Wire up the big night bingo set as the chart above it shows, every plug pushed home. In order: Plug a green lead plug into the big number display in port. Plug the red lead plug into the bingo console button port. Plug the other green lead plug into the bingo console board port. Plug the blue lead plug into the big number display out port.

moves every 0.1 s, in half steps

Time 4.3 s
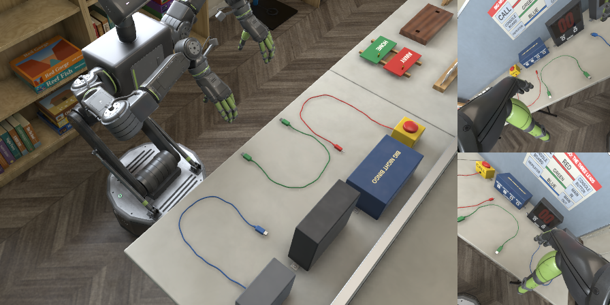C553 R496746490499600499581500441096t515488623i521606624m504606625r487607622l472604602e430712445 L527742555500600500419500559096t515512623i521394624m504394625r487393622l472396602e496702645

R498498500 L498498500
R498494500 L498494500
R498482498e500484500 L498482500e500484500
R496466498e500468498 L496466498e500466500
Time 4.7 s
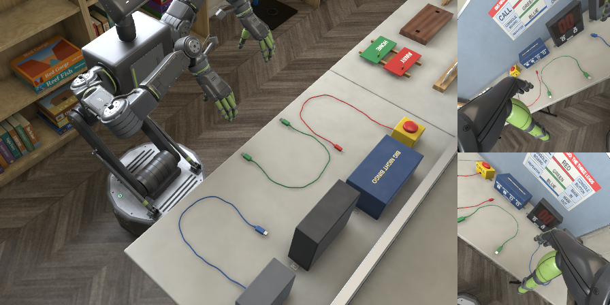C553 R496744490499600499581500441096t515488623i521606624m504606625r487607622l472604602e430711445 L527740555500600500419500559096t515512623i521394624m504394625r487393622l472396602e496701645

R496454498e500456500 L496452498e500456500
R498448500e500452502 L498446498e498454500
R498448500e500454502 L498448500e498456500
R498456500e500458500 L498456500e500460500
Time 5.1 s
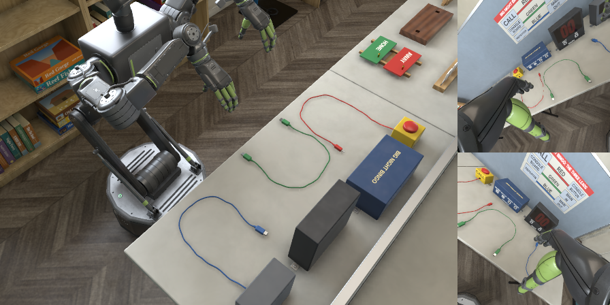C553 R496733490499600499581500441096t515488623i521606624m504606625r487607622l472604602e430701446 L527729555500600500419500559096t515512623i521394624m504394625r487393622l472396602e496691645

R498458500e500460500 L496458500e500460500
R496458498e500460500 L496458498e500460500
R496458498e500460500 L496456498e500460500
R496460500e500460500 L496458500e500460500
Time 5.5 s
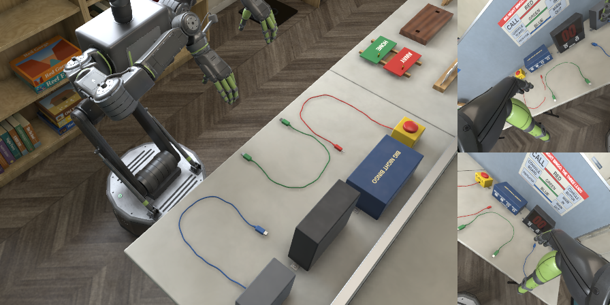C553 R496724490499600499581500441096t515488623i521606624m504606625r487607622l472604602e430692445 L527720555500600500419500559096t515512623i521394624m504394625r487393622l472396602e496682645

R496464500e502462498 L496464500e502462502
R496476500e502472498 L498478500e504472502
hold
hold
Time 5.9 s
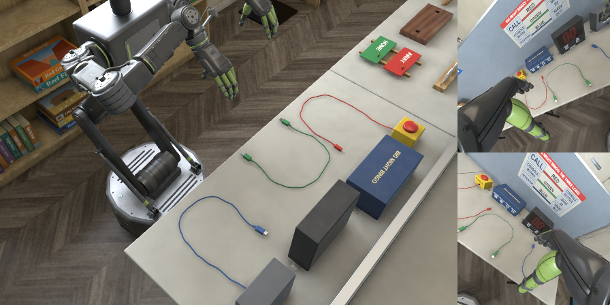C553 R496720490499600499581500441096t515488623i521606624m504606625r487607622l472604602e430686445 L527717555500600500419500559096t515512623i521394624m504394625r487393622l472396602e496676645

hold
hold
hold
B501500498
